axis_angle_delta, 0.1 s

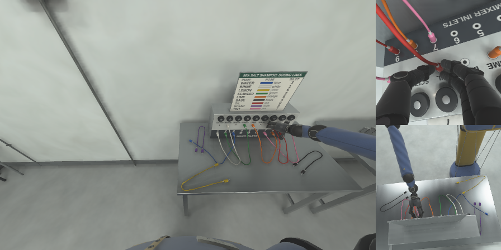R 867 -702 1037, 79 -3 -61, 24 94 26, 10, tips 0 -19 176, 15 14 177, -15 14 178. Base. Camera 138 -12 1746, 73 -1 -68, -1 -100 -1

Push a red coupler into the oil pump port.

position: -0.8 0.0 0.1; rotation: 0.26 -0.81 0.53 0.1; gripper: 3.0; thumb: 0.0 -1.1 0.0; index: 0.0 1.0 0.1; middle: 0.0 1.0 0.0
base: 0.0 0.0 0.0
